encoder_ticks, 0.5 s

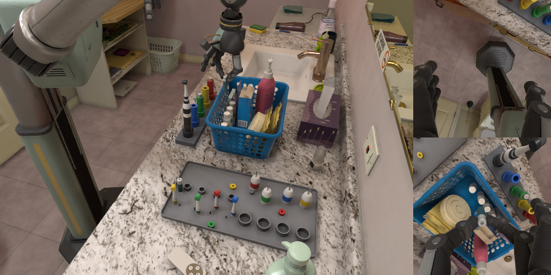R joints 129 23 -119 95 -73 37 31, 540 -126 249, -4 4 -100, -60 80 6, 9, tips 0 -14 144, 23 78 145, 0 12 146, -23 83 143. L joints 159 49 -107 140 -80 56 -91, 301 206 345, 0 0 -100, 0 -100 0, 126, tips 0 76 145, 23 -74 147, 0 -74 147, -23 -74 147. Torso joints 762. Base. Camera 432 -914 670, 5 76 -64, 100 -6 0
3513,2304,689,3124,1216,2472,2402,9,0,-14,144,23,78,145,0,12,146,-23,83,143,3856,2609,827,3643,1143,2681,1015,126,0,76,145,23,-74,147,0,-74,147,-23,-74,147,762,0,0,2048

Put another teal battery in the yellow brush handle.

3490,2122,760,3089,1272,2481,2594,0,0,-5,141,23,78,145,0,-2,140,-23,88,140,3855,2609,827,3643,1143,2681,1015,126,0,76,145,23,-74,147,0,-74,147,-23,-74,147,762,0,0,2048
